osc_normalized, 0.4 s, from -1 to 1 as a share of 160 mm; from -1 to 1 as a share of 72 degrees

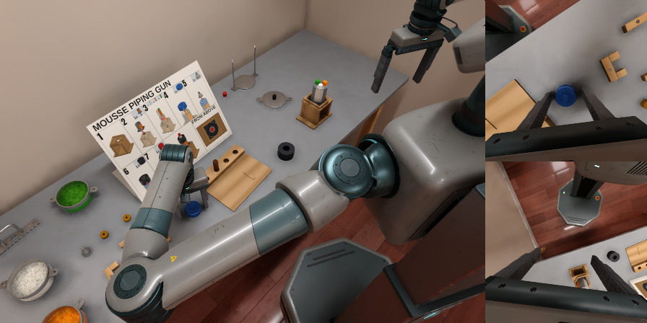R 361 -109 298, 0 0 -100, 0 100 0, 128. L 299 556 17, 0 0 -100, -11 99 0, 77. Base. Camera -221 516 888, 59 -15 -79, -29 -96 -3

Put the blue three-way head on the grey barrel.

[0.000, 0.000, 0.000, 0.000, 0.000, 0.000, -1.00, 0.000, 0.003, -0.001, 0.000, 0.000, 0.000, 0.28, 0.000, 0.000, 0.000]
